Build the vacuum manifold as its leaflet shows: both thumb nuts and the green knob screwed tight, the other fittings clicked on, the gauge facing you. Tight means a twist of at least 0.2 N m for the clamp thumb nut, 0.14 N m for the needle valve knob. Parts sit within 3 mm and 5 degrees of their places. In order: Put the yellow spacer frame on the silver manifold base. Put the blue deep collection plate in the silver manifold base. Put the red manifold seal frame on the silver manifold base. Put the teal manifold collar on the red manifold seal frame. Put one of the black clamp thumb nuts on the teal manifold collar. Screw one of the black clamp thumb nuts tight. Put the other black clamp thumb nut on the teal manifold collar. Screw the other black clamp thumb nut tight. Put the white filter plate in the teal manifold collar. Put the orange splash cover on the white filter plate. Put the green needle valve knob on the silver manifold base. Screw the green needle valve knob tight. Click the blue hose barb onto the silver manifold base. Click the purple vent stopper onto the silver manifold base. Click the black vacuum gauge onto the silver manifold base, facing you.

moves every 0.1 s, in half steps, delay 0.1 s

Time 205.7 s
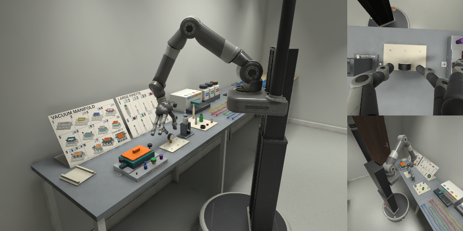C520 R491640577527594479437500422058t500458676i530623658m500539678r470625657e521492566

R498500500500500500500
hold
hold
hold
hold
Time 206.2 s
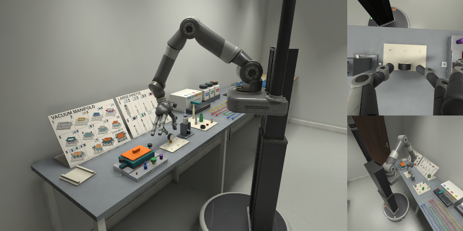C520 R491640577527594479437500422058t500458676i530623658m500539678r470625657e521493566

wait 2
R500506502
R497516504500498502500
R497528504
R500536502
R500534500
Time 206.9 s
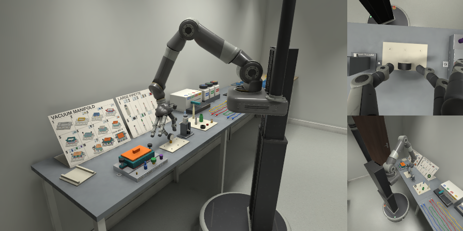C520 R491643577527594479438500422058t500458676i530623658m500539678r470625657e519495567

R500528500
R500518500
R502512500
hold
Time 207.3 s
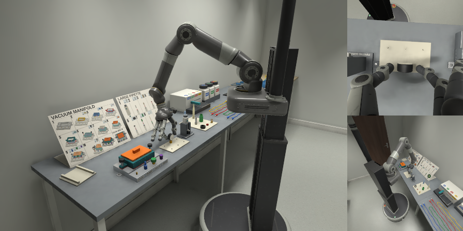C520 R491650577527594479438500422058t500458676i530623658m500539678r470625657e516500568

hold
hold
R500500500t500508500m500492500
Rt500512500m500488500
Rt500512500m500488500
